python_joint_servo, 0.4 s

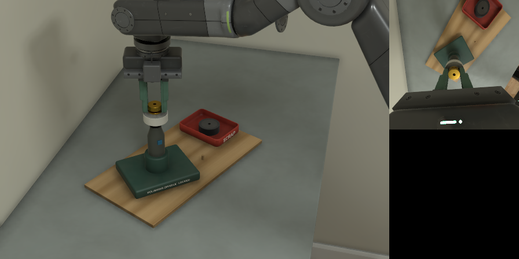R joints 12 51 49 0 80 -116, 683 -196 186, 0 0 -100, -97 -24 0, 27. Torso joints 479. Camera 356 798 828, 20 -81 -56, -97 -24 0
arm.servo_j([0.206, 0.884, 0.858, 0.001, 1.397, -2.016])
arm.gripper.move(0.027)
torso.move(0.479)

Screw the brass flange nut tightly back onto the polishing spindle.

arm.servo_j([0.206, 0.883, 0.859, 0.001, 1.397, -1.031])
arm.gripper.move(0.000)
